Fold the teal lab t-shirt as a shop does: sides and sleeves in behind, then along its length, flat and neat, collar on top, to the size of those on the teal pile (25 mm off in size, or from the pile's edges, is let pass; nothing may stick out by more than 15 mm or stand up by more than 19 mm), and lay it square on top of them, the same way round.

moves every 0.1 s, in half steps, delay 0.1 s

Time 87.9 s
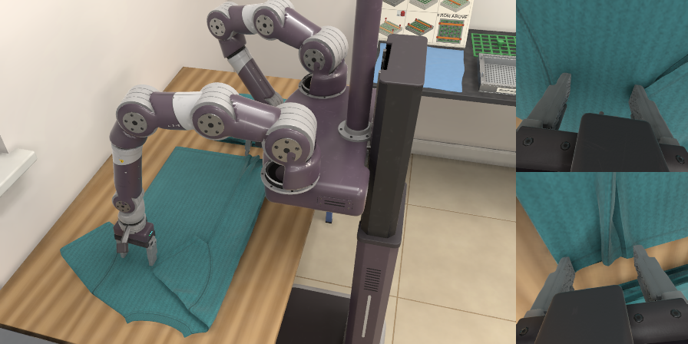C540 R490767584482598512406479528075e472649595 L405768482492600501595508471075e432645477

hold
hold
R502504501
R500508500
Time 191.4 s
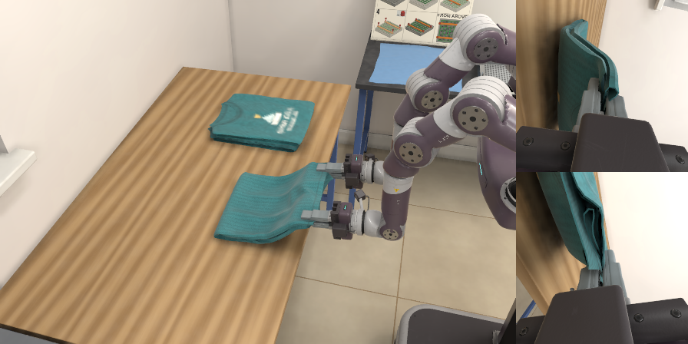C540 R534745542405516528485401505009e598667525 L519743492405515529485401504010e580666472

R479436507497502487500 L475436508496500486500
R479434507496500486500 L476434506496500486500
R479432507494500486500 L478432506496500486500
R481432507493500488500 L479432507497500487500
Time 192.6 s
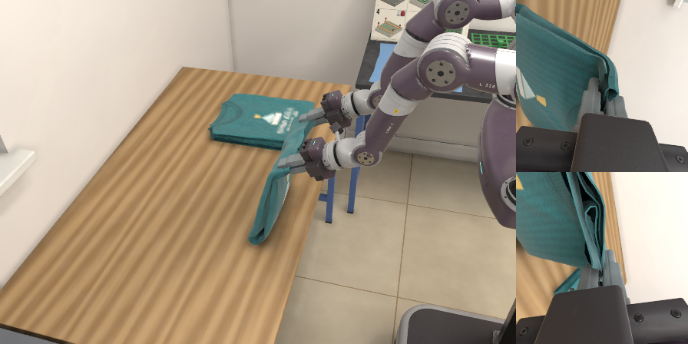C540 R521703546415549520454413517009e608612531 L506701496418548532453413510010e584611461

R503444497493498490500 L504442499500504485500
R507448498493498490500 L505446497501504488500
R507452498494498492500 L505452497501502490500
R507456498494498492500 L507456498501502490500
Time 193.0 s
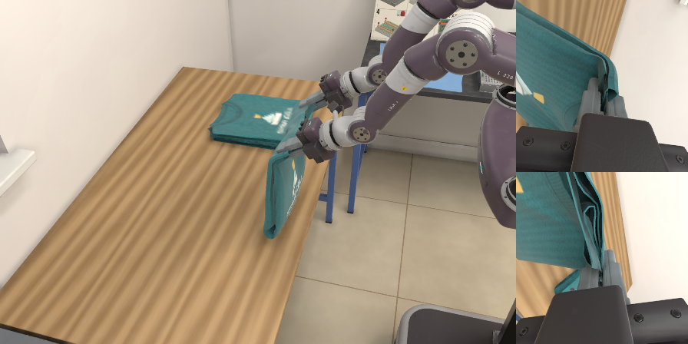C540 R522691545419556515447418521008e614603531 L506689496424556534445418511010e589602457

R507460496494498492500 L507460498501502490500
R509464496495498495500 L507466496500502492500
R509470498497498495500 L507470498500502494500
L507482498
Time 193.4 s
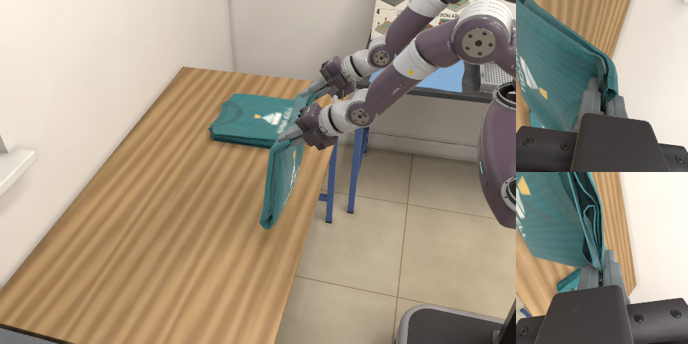C540 R523684545421560512443421523008e618598531 L507682495428560535440421511010e592597455

R502494499
R500496500498500499500
hold
R502498499
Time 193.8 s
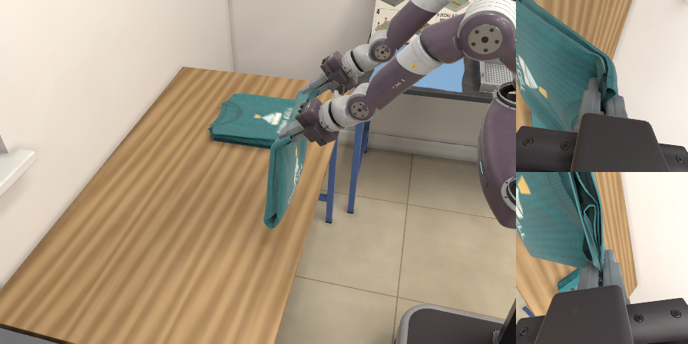C540 R523682545422562511442422523008e619597531 L508680495429561535439422512010e593596454

hold
R504498499
L502500501
L499500502
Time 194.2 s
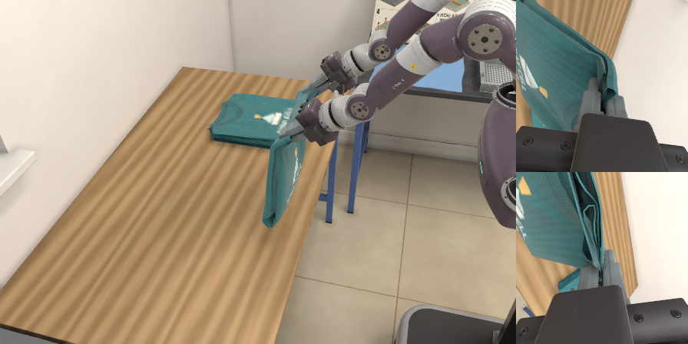C540 R524682545422562511442422524008e619597531 L508680495429561535439422512010e593596454

hold
L502498501
hold
hold
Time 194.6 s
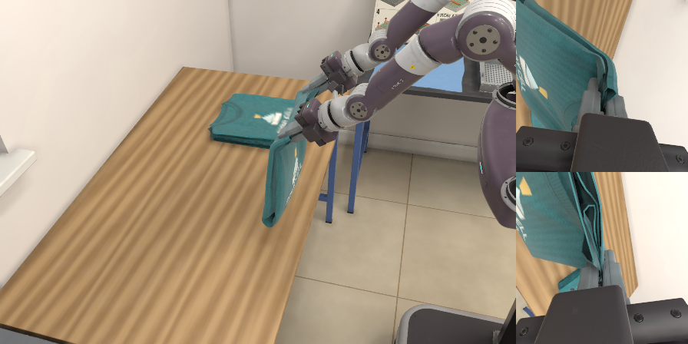C540 R523682545422562511442422524008e619597531 L507680496429561535439422512010e593596454

hold
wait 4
R509494496499500496500e511504499 L509494496499500496500e514504496
R514490494498498493500 L516490494496500493500e519498493
R521488493498498491500 L521486493494500490500e518490495
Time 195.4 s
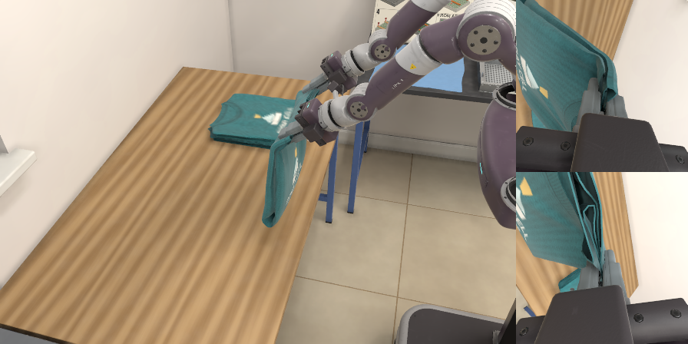C540 R524682545423563511440424524008e621597531 L508680495430563535437423512010e595596453

R523486492499500489500e506492500 L524486494495500488500e511482497
R525490491498500485500 L527490491495500488500
R528488489496500484500 L529488492494500486500
R534490489497500482500 L532488490492500483500
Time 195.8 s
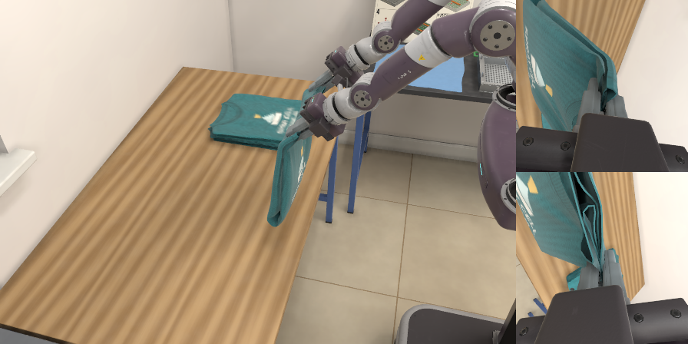C540 R529679543429570510433429524008e625593530 L513677494436570532431429515010e598592452

R536490489497500482500 L536492489492500483500
R532492488498500485500 L534494491494500486500
R530496488497500487500 L529494492496500486500
R530498490497500487500 L527494491495500488500
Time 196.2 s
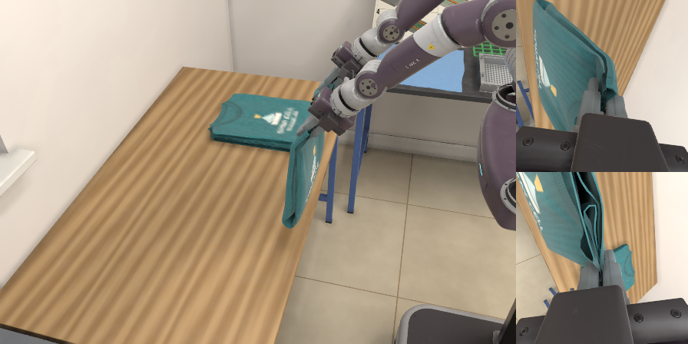C540 R535678541437577508427437526008e627589530 L520676492443577528424437518010e601588451

R534496489498498485500 L534494489494500486500
R544494485497498481500 L545496488493500481500
R550496483496500478500 L551496487491502481500
R552496483496500478500 L552496485489502480500
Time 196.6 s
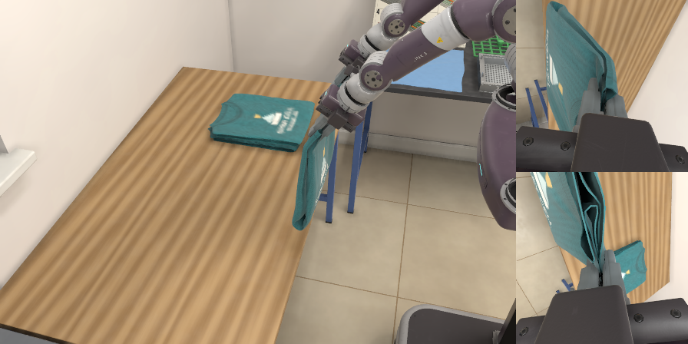C540 R543677539446584506420447526008e631586529 L527675490452584525418447521010e604586450

R554498484496500476500 L552498483489500478500
R554500484496500476500 L552496483491500479500
R552500483496500478500 L554498484491500479500
R555500482496498478500 L554500484489500478500
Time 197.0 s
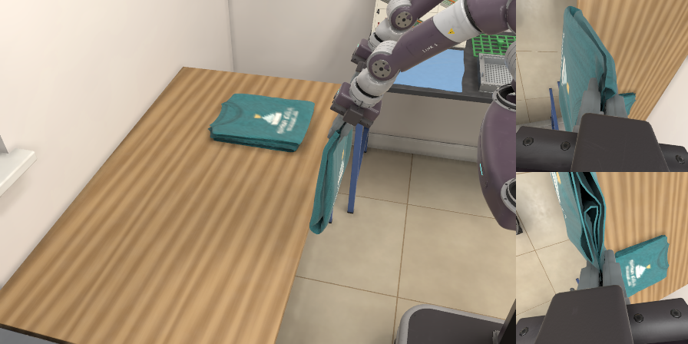C540 R555677535462593504412463528008e636583528 L539675486467593518411463525010e609583448

R555500482496498476500 L554498484489500480500
R552498483496500476500 L552498483489500480500
R550498485498500479500 L550500485491500481500
R547500486497500481500 L547500486490500483500
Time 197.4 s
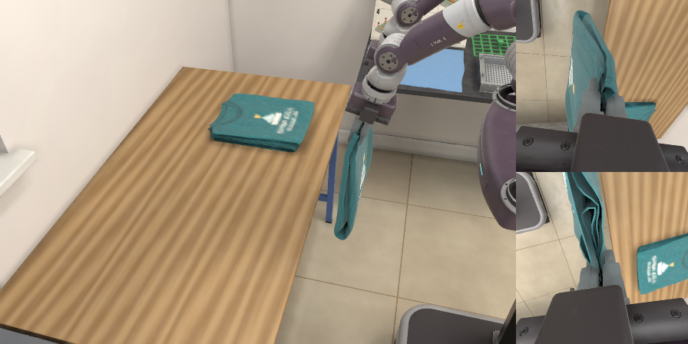C540 R566677532478598502407478529008e639582527 L550675483481597511406478527010e612581447

R543500487499500481500 L545498488490500483500
R541500487499500483500 L541498488492500483500
R539500488498500485500 L537500487492500485500
R534500489498500485500 L534500489493500488500
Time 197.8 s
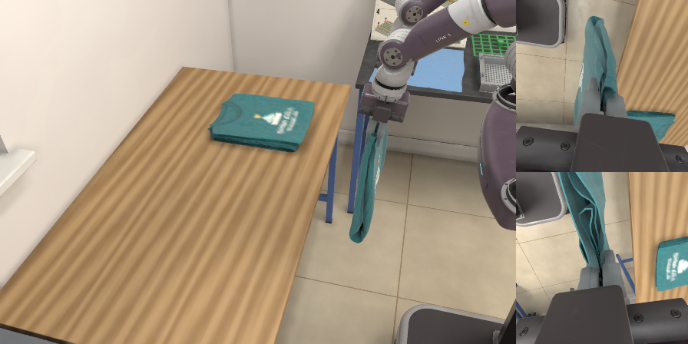C540 R575677529490600501405490529008e640581527 L559675480492600505404491528010e614581447

R529498492499500487500 L531498492494500490500
R527498493499498489500 L527498493494500490500
R518498495498498491500 L516498494
R507500498499500496500
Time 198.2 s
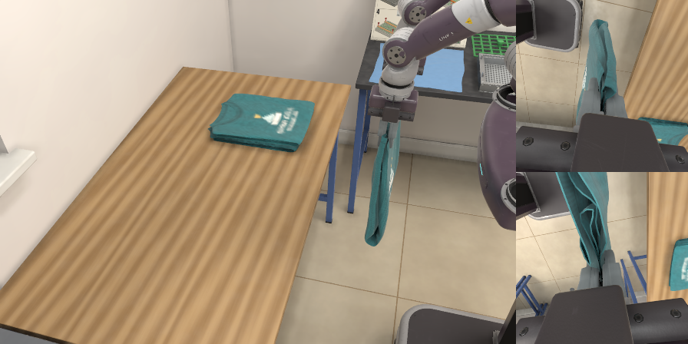C540 R581677528498600500404498529008e641581526 L565675478499600501404498528010e614580447

L502498499499500498500
hold
hold
hold
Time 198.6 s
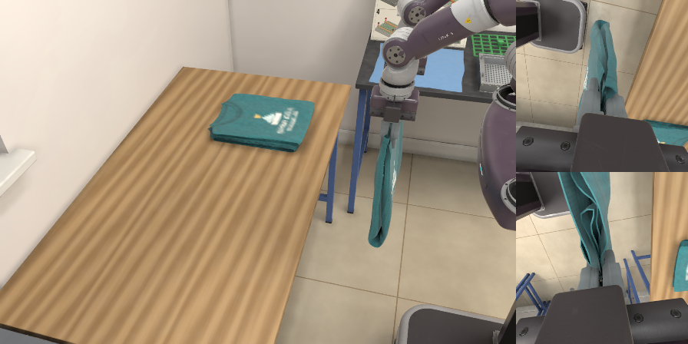C540 R581677528500600500404500529008e640581526 L565675478500600500404500528010e614580447

hold
R502496499
hold
hold
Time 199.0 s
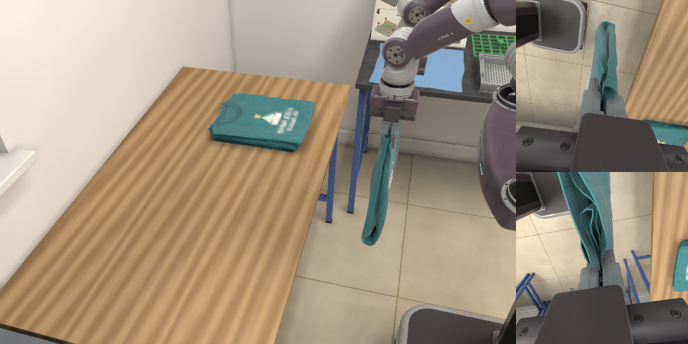C540 R581677527500600500404500529008e640581526 L565675478500600500404500528010e614580447

R502498499
hold
hold
hold
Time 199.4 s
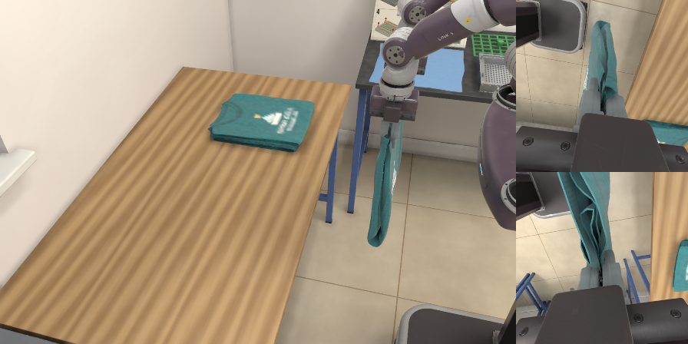C540 R581677527500600500404500529008e641581526 L565675478500600500404500528010e614580447

hold
hold
hold
B503496500
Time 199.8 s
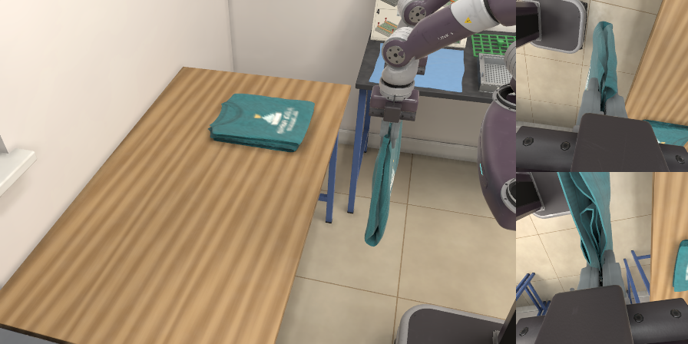C540 R581677527500600500404500529008e641581526 L565675478500600500404500528010e614580447

B507489500
L501500504 B511482500
B515476499
B520470499
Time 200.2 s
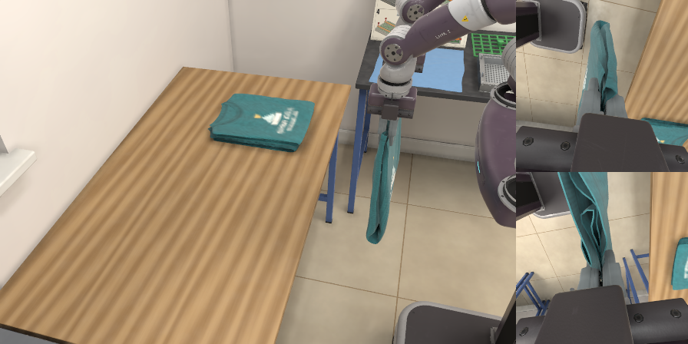C540 R580676531500600500404500529008e639581531 L564675482500600500404500528010e613580452

B524464500
B527459500
B530454499
B533450499
